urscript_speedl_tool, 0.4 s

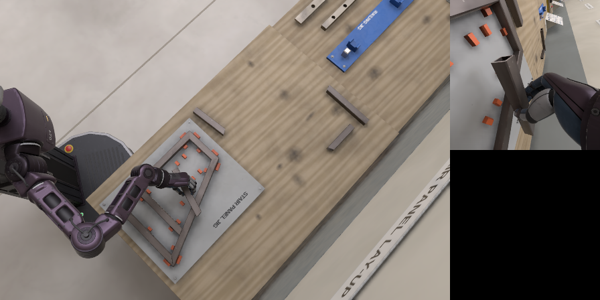R -137 1413 205, 29 81 -52, 86 2 51, 20, tips 12 23 105, 18 55 106, 4 56 105, -10 52 102, -23 52 92. Base. Camera 2347, 0 97 25, 100 0 0

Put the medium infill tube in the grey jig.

speedl(in_tool([0.069, -0.081, -0.020, -0.36, 0.00, -0.52]), a=5)
rq_move(239)
set_thumb([0.000, 0.000, 0.000])
set_index([0.000, 0.000, 0.000])
set_middle([0.000, 0.000, 0.000])
set_ring([0.000, 0.000, 0.000])
set_little([0.000, 0.000, 0.000])
set_base([0.000, 0.000, 0.000])
